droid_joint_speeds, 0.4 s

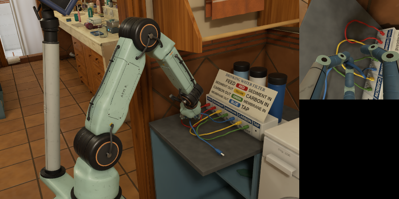R joints 4 15 120 90 30 -67, 511 84 844, 50 45 -74, 85 -41 33, 16, tips 0 -6 146, 30 17 147, -6 5 145. Torso joints 137. Base. Camera -432 -716 1487, 60 69 -41, 73 -68 -7

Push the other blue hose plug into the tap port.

[-0.09, 0.03, 0.00, 0.07, -0.09, -0.02, 0.91, 0.000, 0.000, 0.000, 0.000, 0.000, 0.000, 0.000, 0.000, 0.000, 0.000, 0.000, 0.000, 0.000]
